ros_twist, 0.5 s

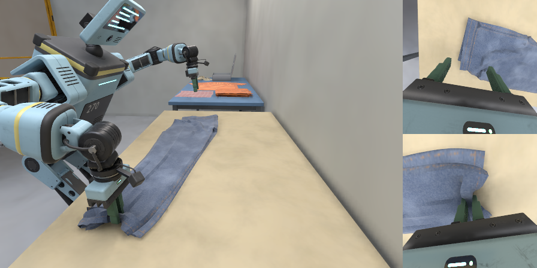R 433 -566 17, 1 6 -100, -13 -99 -6, 11. L 535 354 193, 15 0 -99, 1 -100 0, 83. Base. Camera 686 -1017 405, -8 94 -34, 100 9 -1

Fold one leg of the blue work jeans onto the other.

right_twist: {linear: {x: 0.002, y: 0.033, z: 0.087}, angular: {x: -0.13, y: 0.01, z: 0.00}}
right_gripper: {position: 0.006}
left_twist: {linear: {x: 0.000, y: 0.000, z: 0.000}, angular: {x: 0.00, y: 0.00, z: 0.00}}
left_gripper: {position: 0.083}
cmd_vel: {linear: {x: 0.000, y: 0.000}, angular: {z: 0.000}}
